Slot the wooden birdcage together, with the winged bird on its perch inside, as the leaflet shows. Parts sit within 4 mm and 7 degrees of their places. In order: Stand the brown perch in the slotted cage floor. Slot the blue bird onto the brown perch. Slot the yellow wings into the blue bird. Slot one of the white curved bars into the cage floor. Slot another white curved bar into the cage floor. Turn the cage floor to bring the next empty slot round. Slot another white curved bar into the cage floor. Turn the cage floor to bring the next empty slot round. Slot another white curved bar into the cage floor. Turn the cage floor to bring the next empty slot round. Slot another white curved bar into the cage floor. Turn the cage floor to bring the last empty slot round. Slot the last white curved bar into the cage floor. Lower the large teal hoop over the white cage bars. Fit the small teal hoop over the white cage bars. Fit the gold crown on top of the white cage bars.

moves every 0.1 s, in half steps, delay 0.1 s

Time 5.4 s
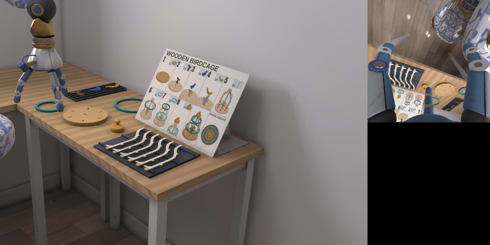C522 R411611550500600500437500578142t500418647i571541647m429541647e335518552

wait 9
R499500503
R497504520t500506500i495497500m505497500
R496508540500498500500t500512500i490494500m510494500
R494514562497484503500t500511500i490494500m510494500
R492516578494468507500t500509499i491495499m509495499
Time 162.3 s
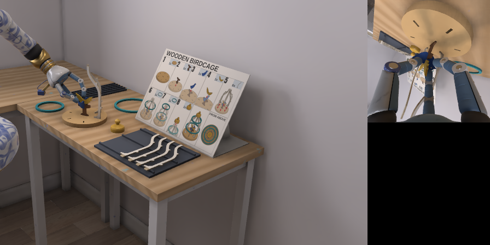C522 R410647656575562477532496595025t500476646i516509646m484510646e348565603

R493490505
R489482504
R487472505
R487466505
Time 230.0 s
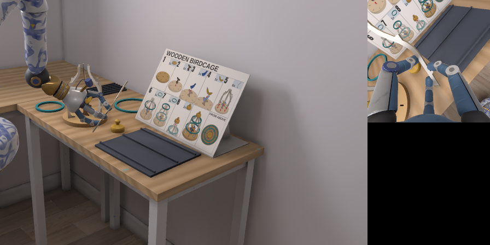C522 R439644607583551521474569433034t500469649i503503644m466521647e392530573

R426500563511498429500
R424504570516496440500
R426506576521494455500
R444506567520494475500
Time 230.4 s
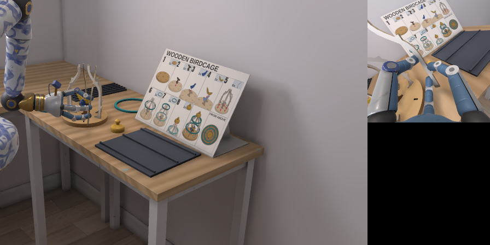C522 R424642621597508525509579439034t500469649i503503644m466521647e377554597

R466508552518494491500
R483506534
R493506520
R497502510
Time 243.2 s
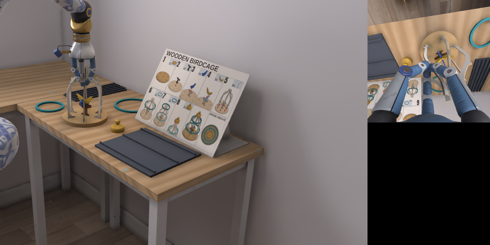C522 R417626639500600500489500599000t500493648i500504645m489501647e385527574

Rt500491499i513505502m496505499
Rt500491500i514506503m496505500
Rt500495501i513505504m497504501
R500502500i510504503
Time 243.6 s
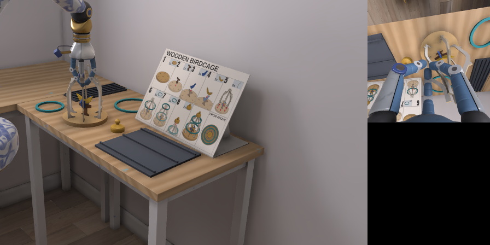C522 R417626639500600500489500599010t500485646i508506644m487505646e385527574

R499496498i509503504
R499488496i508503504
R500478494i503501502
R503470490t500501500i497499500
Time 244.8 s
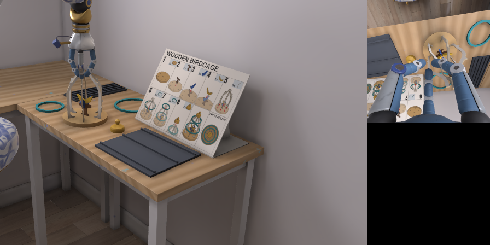C522 R418618637500600500489500599015t500484647i513508647m487507647e383523570

hold
hold
R495516504
R493534509
R493542509
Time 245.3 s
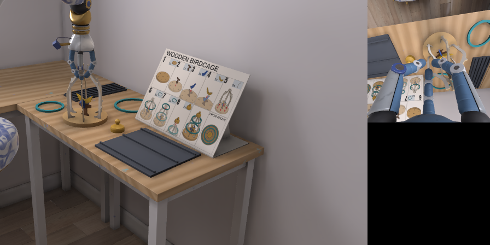C522 R417620637500600500488500599015t500484647i513508647m487507647e384523570

R494540507
R496532501
R500522500
R504514500
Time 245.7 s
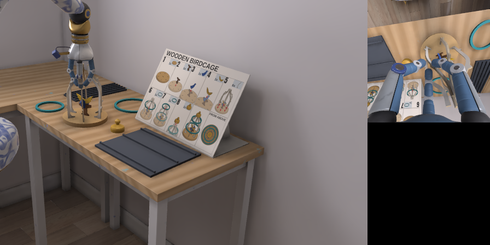C522 R416627639500600500489500599015t500484647i513508647m487507647e384526574

R507508502
R511504500
R513500499
R509500501
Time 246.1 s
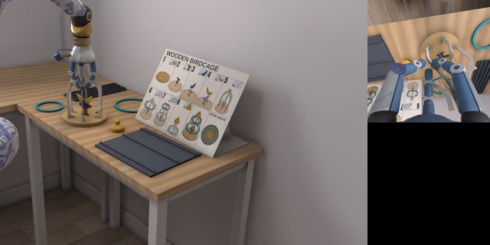C522 R418629639500600500488500599016t500484647i515508647m487507647e386528575

R503500501
R496500500i498500499
Ri497500499
R496500500
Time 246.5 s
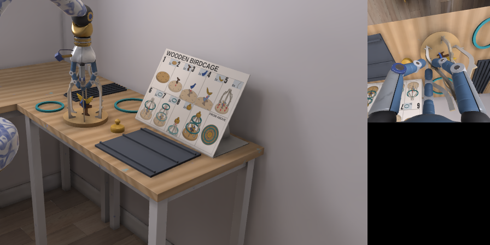C522 R418630639500600500488500599015t500484647i514508647m487507647e386528575

Ri499500500
hold
Ri501500500
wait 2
R498498501500498500500
R496496501500496500500
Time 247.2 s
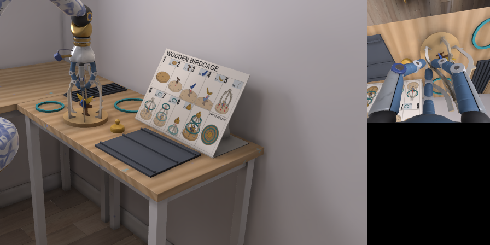C522 R418630639500600500488500599015t500484647i513508646m487507647e386528575

R496496501500496500500
hold
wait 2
Rt500506500i496498500m505498500
hold
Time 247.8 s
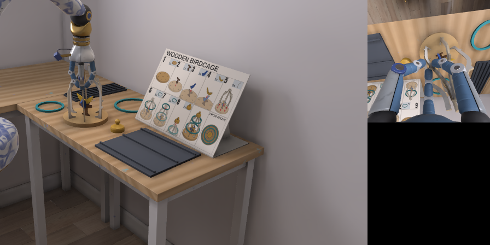C522 R417629639500600500486500599015t500484647i514508646m487507647e385528575

Rt500506499i496498500m505497499
Rt500506500i496497500m505497500
Rt500505500i496497500m505497500
Rt500501499i499499499m501499499
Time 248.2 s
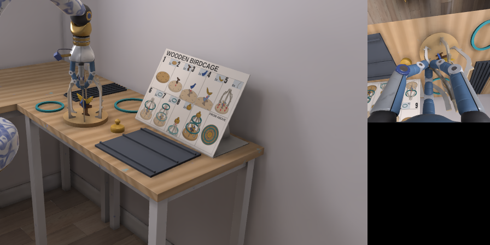C522 R417629639500600500486500599004t500492647i510506647m491505647e385528575

Rt500503497i494497496m506496495
Rt500502498i496498497m505498496
Rt500507496i489494494m511494493
Rt500502499i496498498m504498498
Rt500503498i493497496m507497496
Rt500508495i486494491m514493491
Rt500513492i481490486m520490486
R499498498t500512493
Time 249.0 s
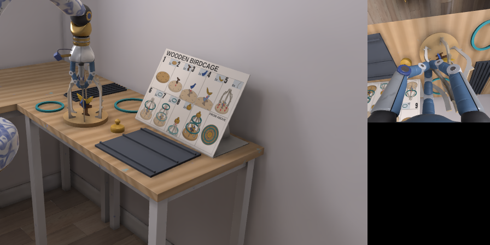C522 R417629639500600500486500599000t500496644i508503645m493502645e385528575

Ri481491488
R500498500i483493489m518492488
hold
Rt500499503i498501502m503500501
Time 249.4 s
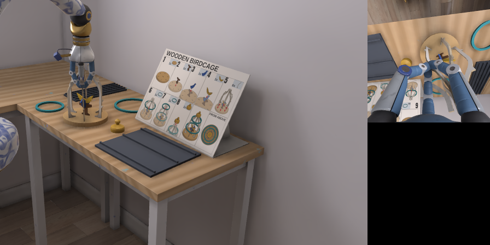C522 R417629639500600500486500599000t500497644i507502645m493502645e385527574

hold
Ri495500501
R500504500t500504498i490496495m511496495
R500506500t500506497i488495494m513495494
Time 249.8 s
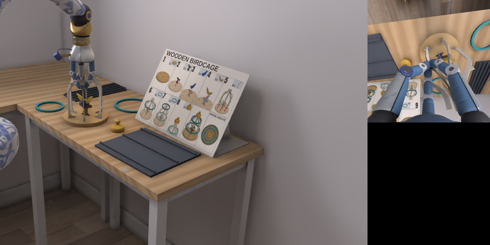C522 R417629639500600500486500599001t500495647i509504649m490503649e385527574

R500506500t500504498i492497496m509497496
R500504500i492497496m509497496
R504502499t500503498i493498496
R508502499
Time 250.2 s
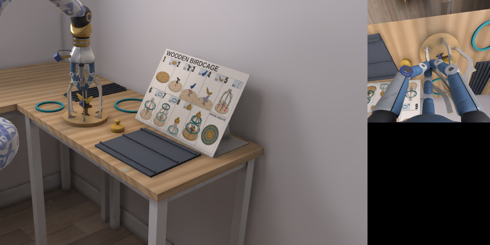C522 R417630639500600500486500599000t500496647i509503648m491503649e386528575

R508500499m508498496
R506500500
hold
hold
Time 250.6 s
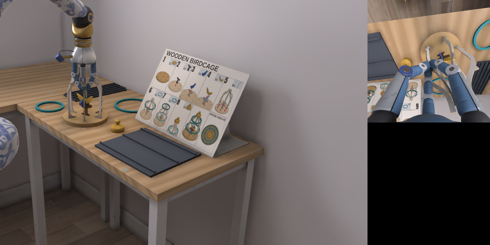C522 R419630639500600500486500599000t500496646i509504648m491504648e386528575

Rt500502498
Ri493498497
hold
Ri494499497m507498496
Rm507499496
Rt500502499
hold
R500496500t500497500i497501498m503501498
R500494500t500490500i504504499m496505499
Rt500485501i508507500m492507500
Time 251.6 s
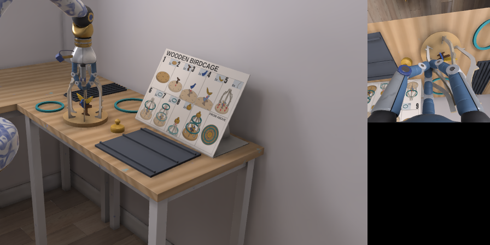C522 R419630639500600500486500599001t500494645i509504647m491504647e386528575

R500496500
Rt500494500i505503500
Rt500499500m498501500
Rt500501500
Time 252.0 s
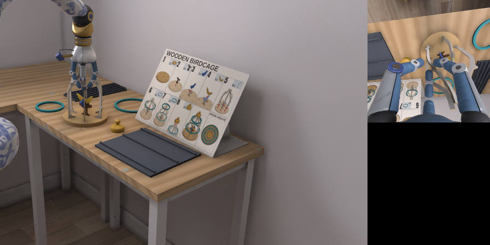C522 R419629639500600500486500599022t500481646i516510647m484510647e386528575

Ri500499500m501499499
hold
hold
Rt500501500i499499500m501499500
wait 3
R500500500516500502500
R499502503534502504500
R501502502538502505500
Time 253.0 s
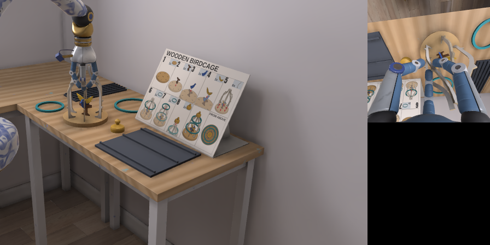C522 R418630639499600504486496599019t500482646i515509647m485509647e387527573

R501502502534502504500
R501502502520502503500
hold
hold
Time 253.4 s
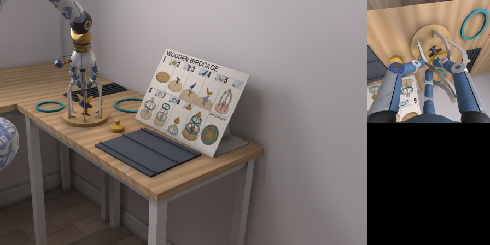C522 R419630640497596527488473596019t500482646i515509647m485509647e390522565

hold
hold
Ri496497500m504497500
hold
Ri496498500m504497500
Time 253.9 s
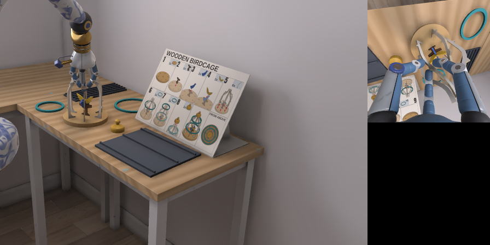C522 R419630640497596527488473596018t500482646i515508647m486509647e390522564

Ri496498500m504498500
hold
hold
hold
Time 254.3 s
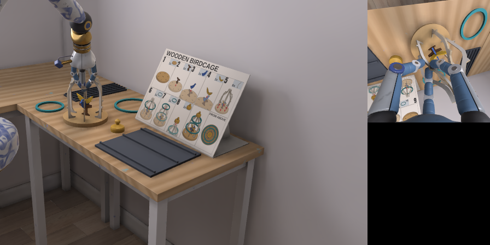C522 R419630640497596527488473596010t500482646i510505647m491505647e390522564

hold
Ri498499499m502499499
Ri497499499
Ri496499499m503498499
Rm503498498
Ri496499498
R500502500m504500498
R500506500i497500498
R499504496i498501499m504501499
R499502492
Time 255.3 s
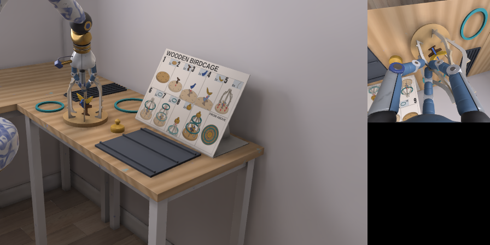C522 R419631640497596527488473596008t500482646i508504646m491504646e390522565

R499500492
R499500492
hold
hold
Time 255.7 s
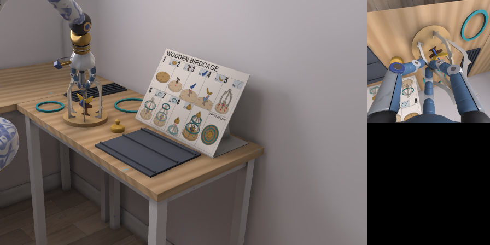C522 R418631639497596527488473596009t500482646i509505646m492505647e390521564

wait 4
R500502500
hold
R500502500
hold
hold
R500500500i500499500m500499500
R500498500i499500500m501500500
R500496500t500499500i501501500m499501500
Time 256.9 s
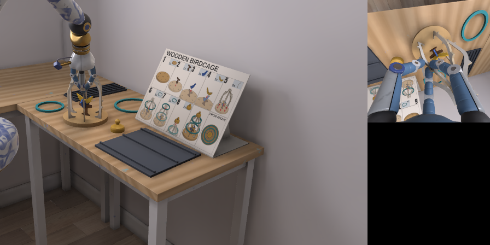C522 R418631639497596527488473596009t500482646i509505647m491505647e390521564

R500496500t500498500i501501500m499501500
R500492496t500497500i502502500m498502500
R503488490t500499500
R502480482498500501500t500502500i503502500m497502500
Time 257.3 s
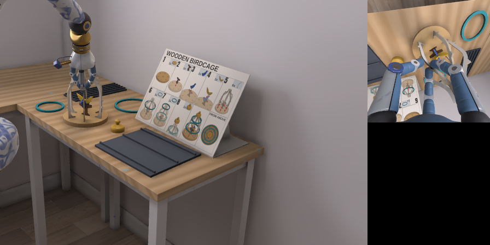C522 R418630638497596527488473596014t500480646i511506647m490506647e390521563

R500476477494504500500i504502500m495502500
R489482476494518500500
R476488481496534500500
R464496490498550501500
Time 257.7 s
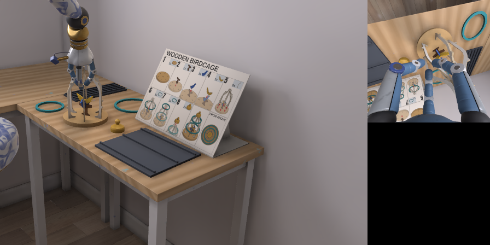C522 R417626633499597524497476597018t500482646i514508647m485508647e387518560

R456498502500562500500
R453500512500566500500
R453500518497566499500
R457500523498568501500
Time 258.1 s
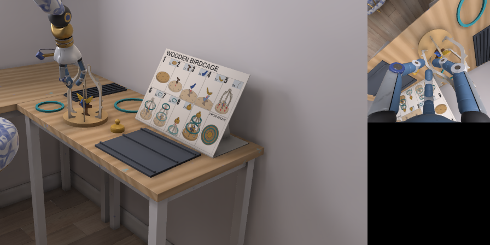C522 R408625634509597522539476589019t500483646i515509647m485509647e375515562

R461500526500566500500
R472500522500552500500
R483502517499536498500
R496508517500522500500
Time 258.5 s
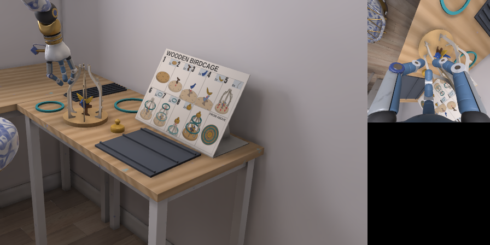C522 R401625639517597516572476566019t500483646i515509647m485509647e364516568

R504512516500514500500
R505508509
hold
R500500500
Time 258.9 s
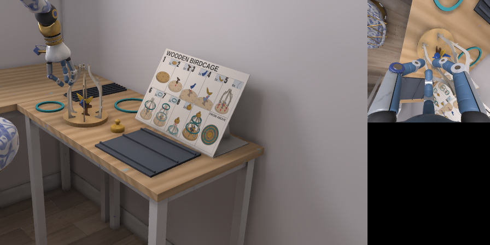C522 R402627642519597514577476559019t500483646i515509647m485509647e362519572

hold
hold
hold
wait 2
R508506503
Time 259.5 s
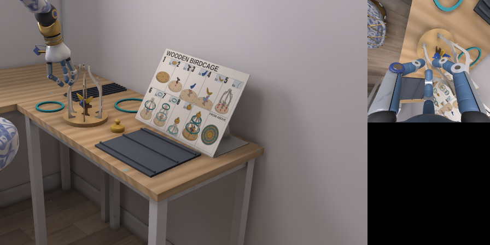C522 R402627642519597515577476559019t500483646i515509647m485509647e362519572

R515512505
R516512507
R510508505
hold
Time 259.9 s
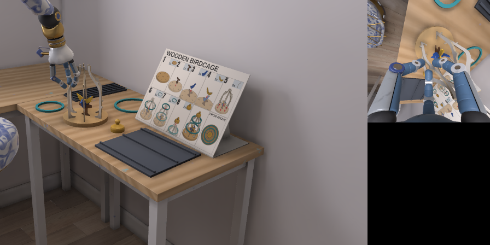C522 R404629643519597515577476559019t500483646i515509647m485509647e364520573

R502502499
hold
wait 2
Ri496497500m504498500
hold
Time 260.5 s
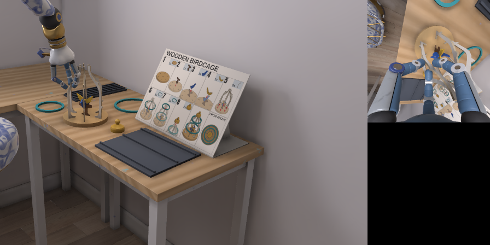C522 R405630643519597515577476559019t500483646i515509647m485509647e364521574

Ri495497500m505497500
Ri496498500m504497500
hold
hold
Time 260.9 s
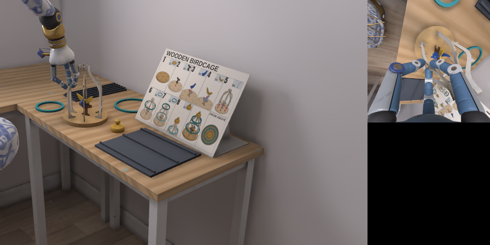C522 R405630643519597515577476559011t500482646i510505647m490506647e364521574

hold
Ri499500499m502500499
Rm503500498
Ri498500498m504500498
hold
Ri497499499
Ri496499499
R500502500
R500504500i495499499
R501504504
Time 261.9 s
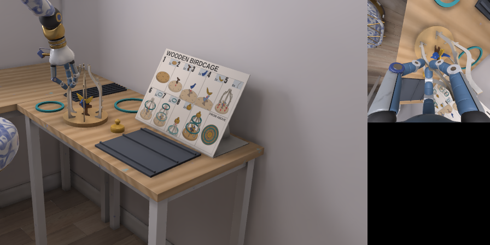C522 R405630643519597515577476559009t500483646i509505646m492505646e364521574

R500504506
R501502508
R501500508
hold
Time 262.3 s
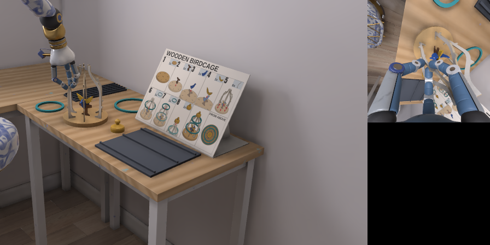C522 R405631644519597515577476559008t500483646i508504647m491505646e364522575

hold
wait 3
R500498500i501500500m501500500
R500496500i499500500m501500500
R500496500t500499500i501501500m499501500
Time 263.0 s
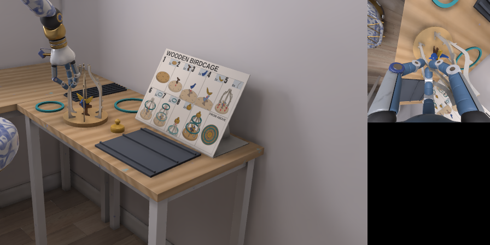C522 R405630645519597515577476559009t500483646i509504647m491505647e364522575

R500496500t500498500i501501500m498501500
R497492497t500497500i502502500
R493488492t500498500m498501500
R488480485497496503500t500501500i504503500m496503500
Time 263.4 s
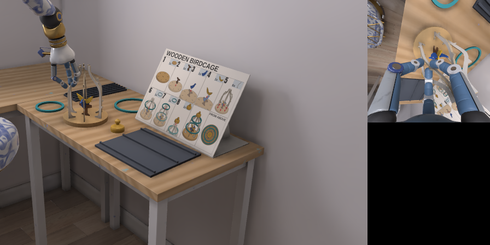C522 R404629644519597515577476559013t500480646i510506647m489506647e364522575

R488474481496490506500t500502500i505503499e498484479
R496478474497478503500t500503500m497502500
R504488471498466501500
R517496472498456501500t500501500
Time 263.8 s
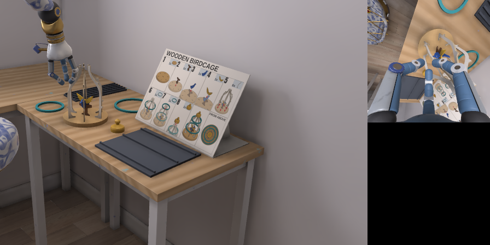C522 R403625640515598515570479568018t500482646i515508646m486509647e364518570

R527498477500450500500
R539500479501440502500
R546498480501430502500
R554498485500426500500
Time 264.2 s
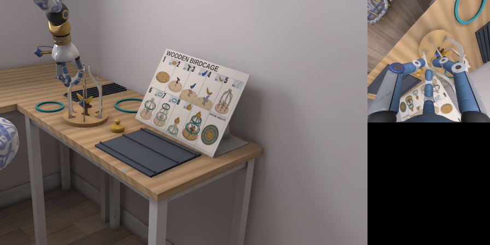C522 R409625635508598519538479590019t500483646i515509646m485509647e372516564

R555498492500424500500
R554500501500424500500
R554500507502424499500
R553500514502424499500
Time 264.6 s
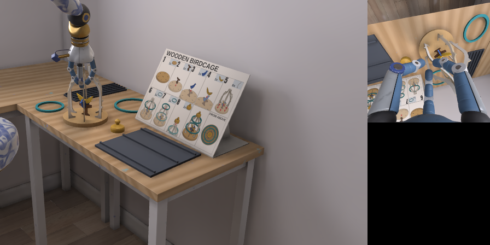C522 R420625633497598520484480597019t500483646i515509646m485509647e386518562

R551498521500424500500
R548500529500426500500
R543500533502428499500
R533500530502436499500
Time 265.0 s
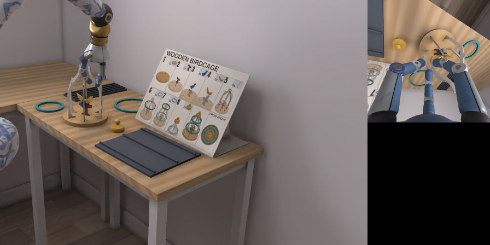C522 R429625637487598516441480578019t500483646i515509646m485509647e399527564

R524500529500446500500
R515500522500462500500
R506500517502476499500
R499506515502480499500
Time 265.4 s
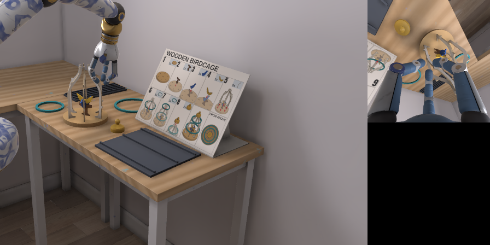C522 R434625644482598510414479547019t500483646i515509646m485509647e406538570

R494512517500480500500
R494510513500488500500
hold
hold
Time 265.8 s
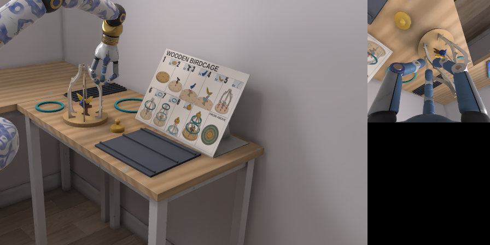C522 R434627646481598508410479538019t500483646i515509646m485509647e407543573

hold
hold
R491508505
R482518514500498500500
R482520514
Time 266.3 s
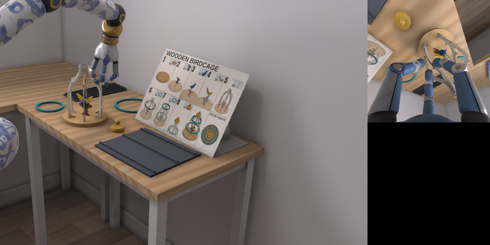C522 R433627646481598508410479538019t500483646i515509646m485509647e407543573

R487514509
R491506504
R496502501
hold
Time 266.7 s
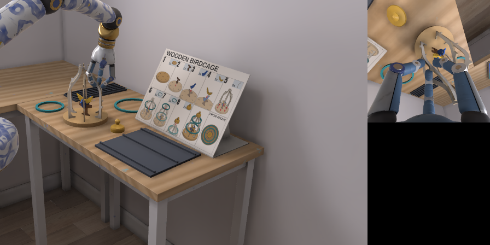C522 R430630649481598508409479537019t500483646i515509646m485509647e406544575

hold
R500500500
hold
Ri496497500m504497500
hold
Ri496497500m504497500
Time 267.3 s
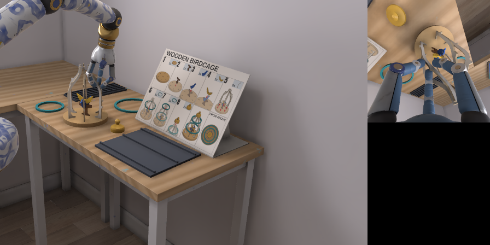C522 R430630649481598508409479537018t500483646i515508646m486508647e406544575

Ri496498500m504498500
hold
hold
hold
hold
